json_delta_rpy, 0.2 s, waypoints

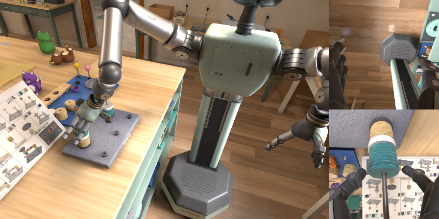R 491 -558 995, 12 -52 -84, 98 21 2, 62, tips 0 -41 145, 23 100 132, 0 39 146, -23 97 134. L 416 250 1089, 0 0 -100, 0 -100 0, 126, tips 0 76 145, 23 -74 147, 0 -74 147, -23 -74 147. Base. Camera 987 -59 1611, -75 -21 -63, -31 95 7

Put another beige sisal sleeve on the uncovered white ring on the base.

{"right": {"position": {"x": 1.0, "y": -3.9, "z": 23.9}, "rotation": {"roll": 0.5, "pitch": 0.3, "yaw": 0.5}, "grip": 0.50, "thumb": {"thumb_x": 0.0, "thumb_y": -0.5, "thumb_z": 0.0}, "index": {"index_x": 0.0, "index_y": 3.0, "index_z": -2.0}, "middle": {"middle_x": 0.0, "middle_y": 0.5, "middle_z": 0.0}, "ring": {"ring_x": 0.0, "ring_y": 2.4, "ring_z": -2.3}}, "left": {"position": {"x": -0.2, "y": 0.0, "z": 0.1}, "rotation": {"roll": 0.0, "pitch": -0.1, "yaw": 0.0}}, "base": {"forward": 0.0, "left": -0.1, "turn_left": 0.0}}
